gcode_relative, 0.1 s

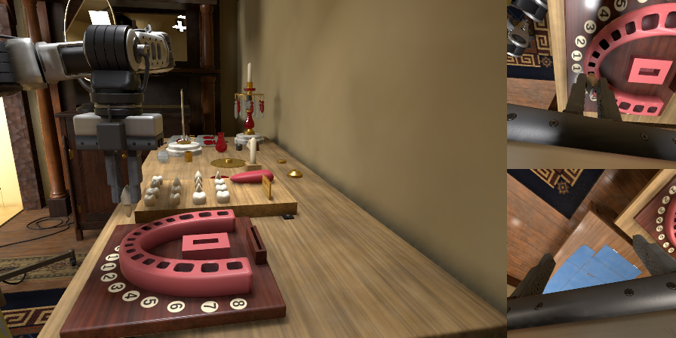R 395 -81 287, 0 0 -100, 0 100 0, 110. L 396 212 131, 0 -1 -100, 87 49 0, 16. Base. Camera 779 -109 298, -44 86 -26, 89 46 1

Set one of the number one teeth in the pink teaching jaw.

T2 G91 G1 X-0.3 Y0.2 Z-14.0 A0.0 B0.0 C0.0 S0.0
